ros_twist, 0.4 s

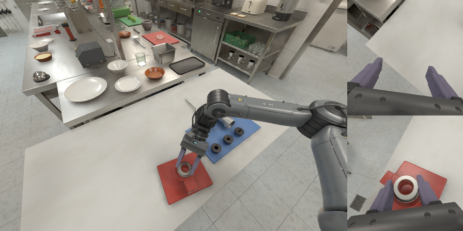R 371 -149 101, -45 62 -64, 81 59 0, 50. L 487 413 318, 44 -32 -84, -77 -62 -16, 94. Base. Camera 230 -33 616, 59 -28 -76, -43 -91 0

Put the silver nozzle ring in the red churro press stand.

right_twist: {linear: {x: 0.000, y: 0.000, z: -0.001}, angular: {x: 0.01, y: -0.01, z: 0.00}}
right_gripper: {position: 0.070}
left_twist: {linear: {x: 0.000, y: 0.000, z: 0.000}, angular: {x: 0.00, y: 0.00, z: 0.00}}
left_gripper: {position: 0.094}
cmd_vel: {linear: {x: 0.000, y: 0.000}, angular: {z: 0.000}}
